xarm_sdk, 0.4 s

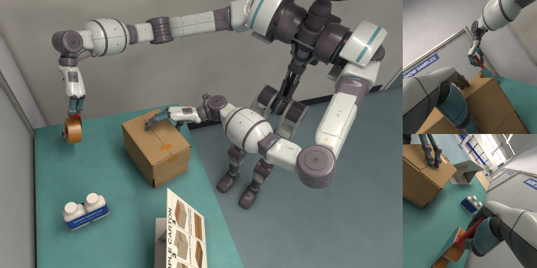R 745 -590 234, 28 -14 -95, 48 88 1, 13, tips 22 42 153, 29 74 154, 6 76 154. L 546 -298 163, 46 -37 -81, -64 49 -59, 119, tips 21 14 152, 30 -126 155, 6 -131 155. Base. Camera 1120 206 1137, -54 -29 -79, -60 79 11
right.set_servo_cartesian([745.1, -589.9, 234.1, 179.3, 18.1, 151.0])
right.set_gripper_position(90)
right.move_thumb(22.4, 42.0, 152.6)
right.move_index(29.2, 73.7, 153.8)
right.move_middle(5.8, 76.1, 154.3)
left.set_servo_cartesian([546.2, -297.5, 162.9, -143.8, -0.4, -127.6])
left.set_gripper_position(850)
left.move_thumb(21.1, 14.1, 151.7)
left.move_index(29.9, -125.6, 154.6)
left.move_middle(5.7, -130.6, 154.8)
base.move(0.0, 0.0, 0.0)

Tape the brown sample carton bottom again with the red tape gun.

right.set_servo_cartesian([730.7, -585.0, 309.5, 176.8, 8.9, 152.1])
right.set_gripper_position(2)
right.move_thumb(24.8, 69.9, 141.3)
right.move_index(28.9, 55.6, 146.3)
right.move_middle(6.3, 64.9, 149.1)
left.set_servo_cartesian([545.4, -296.4, 157.3, -145.1, -0.3, -127.6])
left.set_gripper_position(763)
left.move_thumb(21.2, 14.1, 152.0)
left.move_index(29.0, -111.8, 157.4)
left.move_middle(5.7, -130.4, 154.9)
